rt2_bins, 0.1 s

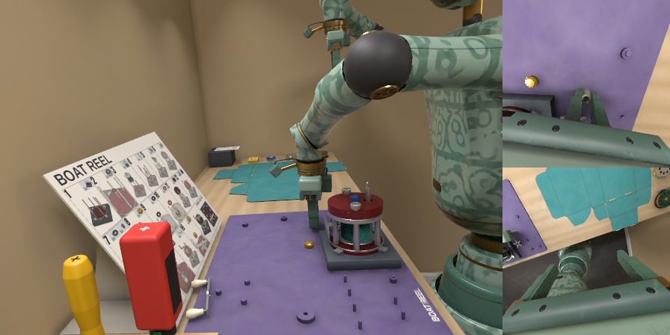R 391 -238 371, 0 0 -100, 0 -100 0, 110. L 473 151 27, 0 -1 -100, -7 -100 1, 15. Base. Camera 446 907 358, 21 -95 -24, -98 -19 -10

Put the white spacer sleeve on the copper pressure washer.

0 128 128 128 128 128 128 0 128 129 139 128 128 128 237 128 128 128
